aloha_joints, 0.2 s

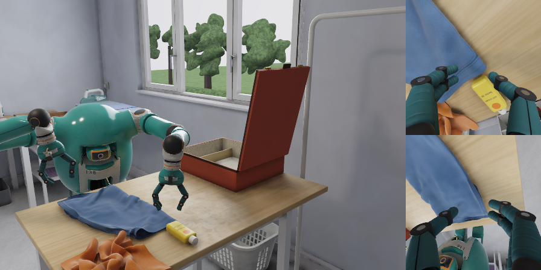R joints 102 75 -46 110 -71 100 -22, 464 -188 170, -6 20 -98, -9 -98 -19, 55, tips 0 -37 145, 12 35 147, -12 35 147. L joints 110 39 -56 46 -98 99 93, 675 155 71, -4 -9 -100, 44 89 -10, 55, tips 0 37 145, 12 -36 147, -12 -35 146. Torso joints 354. Base. Camera 1745 -223 624, -87 42 -25, 44 90 -1
[1.928, 0.687, -0.984, 0.799, -1.710, 1.723, 1.626, 0.44, 0.000, 0.037, 0.145, 0.012, -0.036, 0.147, -0.012, -0.035, 0.146, 1.784, 1.301, -0.799, 1.912, -1.233, 1.750, -0.377, 0.44, 0.000, -0.037, 0.145, 0.012, 0.035, 0.147, -0.012, 0.035, 0.147, 0.354, 0.000, 0.000, 0.000]

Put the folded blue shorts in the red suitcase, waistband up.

[1.903, 0.687, -0.988, 0.806, -1.715, 1.700, 1.615, 0.44, 0.000, 0.037, 0.145, 0.012, -0.036, 0.147, -0.012, -0.035, 0.146, 1.784, 1.301, -0.799, 1.912, -1.233, 1.751, -0.377, 0.44, 0.000, -0.037, 0.145, 0.012, 0.035, 0.147, -0.012, 0.035, 0.147, 0.354, 0.000, 0.000, 0.000]
